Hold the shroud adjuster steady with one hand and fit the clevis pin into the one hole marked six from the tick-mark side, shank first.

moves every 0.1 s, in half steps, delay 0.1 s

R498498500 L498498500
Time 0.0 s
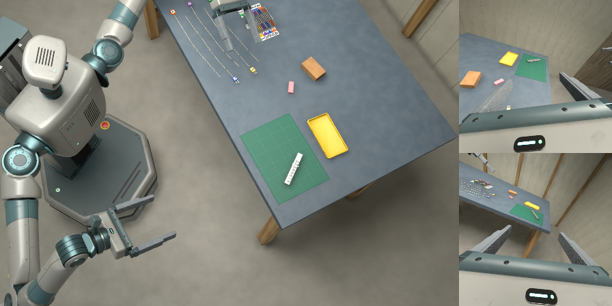C569 R475815315584534543551477417128e369855257 L539816464538542418426461445128e454827566

hold
R498500500
Re494498500 Le494486502
Re488494500 L496500500e488476504
Re484490500 Le484466506
Re482488502 Le484464506
Re480486502 Le486460504
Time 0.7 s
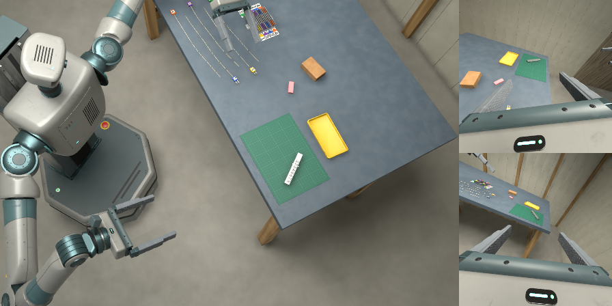C569 R475815315584534543551477417128e367853258 L539816464539542418426461445128e451822567

Re478484502 Le484454504
Re476482502 Le484452504
Re476480502 Le486450504
Re476480504 Le488450504
Re474478504 Le488448504
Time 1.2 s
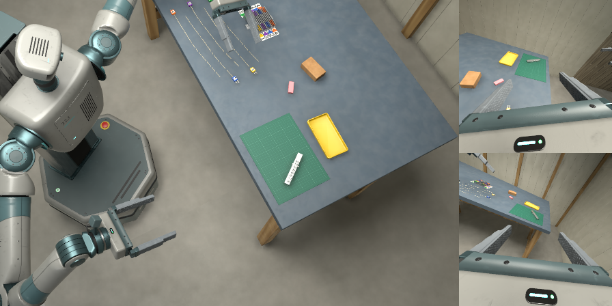C569 R475816315584534543551477417128e362849258 L539816464538542418426461446128e447811568

Re474474504 Le490448504
Re474474504 Le492450502
Re476476506 Le494454502
Re476476506 Le496454502
R496498500e478476506 L498496500e496456502
